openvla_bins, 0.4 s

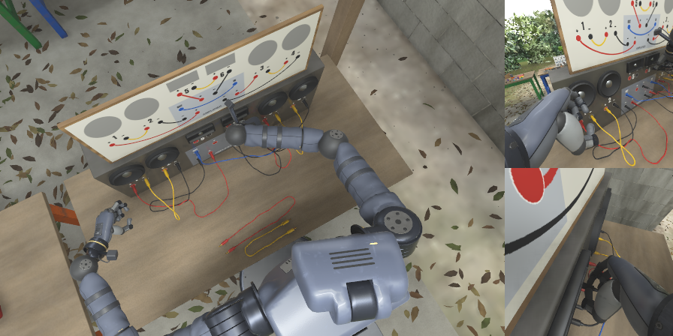R -33 -168 1224, -36 -6 93, 89 -34 32, 1, tips 17 35 106, 19 56 108, 7 45 62, -11 44 55, -22 42 50. L -418 157 1069, 44 -15 89, 26 96 4, 12, tips 17 -28 106, 17 -66 108, 7 -44 74, -10 -40 66, -21 -39 60. Base. Camera 1355, 0 -29 -96

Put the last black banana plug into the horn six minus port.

123 120 130 128 131 135 0 129 137 120 130 121 119 128 128 129 128 128 129 128 128 128 128 128 128 128 128 128 30 128 128 128 128 128 128 128 128 128 128 128 128 128 128 128 128 128 128
